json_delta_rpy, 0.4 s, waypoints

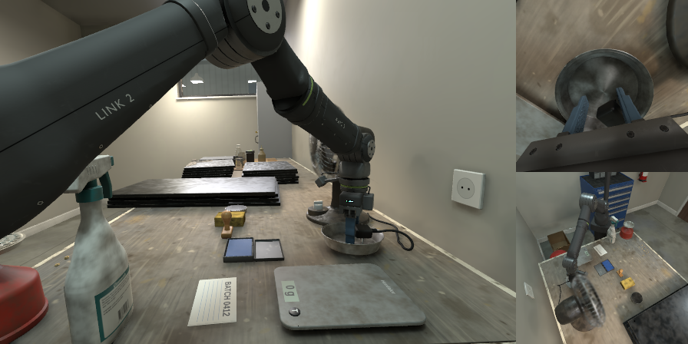R 737 -13 33, 1 2 -100, 97 25 2, 52. Camera 144 -267 291, 71 69 -14, 70 -72 -3

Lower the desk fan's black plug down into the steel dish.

{"arm": {"position": {"x": 0.1, "y": 0.1, "z": 10.0}}}
